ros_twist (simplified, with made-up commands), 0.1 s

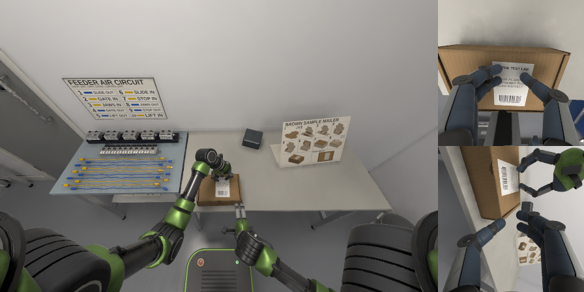R 337 -91 934, 91 4 -42, 42 2 91, 17, tips 0 -18 145, 12 17 146, -12 17 147. L 506 -17 904, 4 0 -100, -3 -100 0, 29, tips 0 24 146, 12 -23 146, -12 -23 147. Base. Head 0 52. Camera 109 -1 1706, 61 0 -79, 0 -100 0

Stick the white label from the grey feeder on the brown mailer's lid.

right_twist: {linear: {x: -0.021, y: -0.016, z: 0.005}, angular: {x: 0.00, y: 0.00, z: 0.00}}
right_gripper: {position: 0.017}
right_thumb: {thumb_x: 0.000, thumb_y: 0.000, thumb_z: 0.000}
right_index: {index_x: 0.000, index_y: 0.000, index_z: 0.000}
right_middle: {middle_x: 0.000, middle_y: 0.000, middle_z: 0.000}
left_twist: {linear: {x: -0.080, y: 0.003, z: -0.050}, angular: {x: 0.00, y: 0.12, z: 0.00}}
left_gripper: {position: 0.030}
left_thumb: {thumb_x: 0.000, thumb_y: 0.000, thumb_z: 0.000}
left_index: {index_x: 0.000, index_y: 0.000, index_z: 0.000}
left_middle: {middle_x: 0.000, middle_y: 0.000, middle_z: 0.000}
cmd_vel: {linear: {x: 0.000, y: 0.000}, angular: {z: 0.00}}
head: {pan: 0.00, tilt: 0.00}
